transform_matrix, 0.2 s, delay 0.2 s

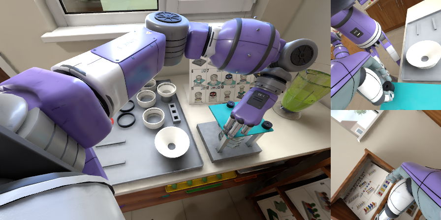R 264 -315 94, 98 21 0, 21 -98 0, 96, tips 15 -12 123, 21 106 124, 4 106 125, -13 107 122. L 456 107 168, 0 -2 -100, 100 8 -1, 19, tips 15 -28 124, 24 -63 126, 7 -63 125, -10 -43 56. Base. Head 50 46. Camera 149 61 499, 45 53 -72, 76 -65 0
right matrix: 0.002 0.208 0.978 0.264 0.001 -0.978 0.208 -0.315 1.000 0.000 -0.002 0.094; gripper: 0.096; thumb: 0.015 -0.012 0.123; index: 0.021 0.106 0.124; middle: 0.004 0.106 0.125; ring: -0.013 0.107 0.122
left matrix: -0.085 0.996 -0.005 0.456 0.996 0.085 -0.016 0.107 -0.015 -0.006 -1.000 0.168; gripper: 0.019; thumb: 0.015 -0.028 0.124; index: 0.024 -0.063 0.126; middle: 0.007 -0.063 0.125; ring: -0.010 -0.043 0.056
base: 0.000 0.000 0.000
head: 0.869 0.809

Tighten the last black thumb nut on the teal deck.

right matrix: 0.001 0.209 0.978 0.264 0.000 -0.978 0.209 -0.315 1.000 0.000 -0.002 0.094
left matrix: 0.081 0.997 -0.001 0.457 0.997 -0.081 0.004 0.108 0.004 -0.001 -1.000 0.168; gripper: 0.005; thumb: 0.014 -0.039 0.121; index: 0.023 -0.058 0.124; middle: 0.006 -0.058 0.123
